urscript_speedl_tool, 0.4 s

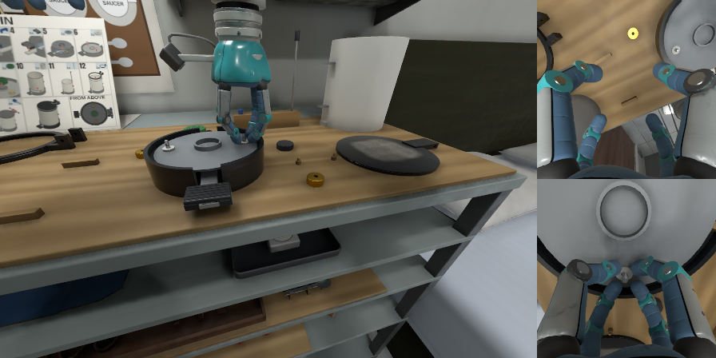R -42 104 313, -3 100 2, 51 0 86, 19, tips 0 -16 123, 16 0 123, 0 16 123, -16 0 123. L -262 -61 276, 0 99 16, 86 -8 49, 70, tips 0 42 124, 39 0 123, 0 -41 123, -40 0 123. Base. Head 0 32. Camera 165, 0 52 85, 100 0 0

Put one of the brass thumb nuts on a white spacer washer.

speedl(in_tool([-0.066, 0.028, -0.100, -0.05, 0.03, 0.07]), a=5) # right
rq_move(211) # right
set_thumb([0.000, 0.000, 0.000]) # right
set_index([0.003, 0.000, 0.000]) # right
set_middle([0.000, 0.003, 0.000]) # right
set_ring([0.000, 0.000, 0.000]) # right
speedl(in_tool([0.005, 0.032, 0.219, 0.11, -0.18, 0.01]), a=5) # left
rq_move(176) # left
set_thumb([0.000, -0.039, -0.001]) # left
set_index([-0.022, 0.000, 0.000]) # left
set_middle([0.000, 0.026, 0.000]) # left
set_ring([0.025, 0.000, 0.000]) # left
set_base([0.000, 0.000, 0.000])
set_head([0.00, 0.00])
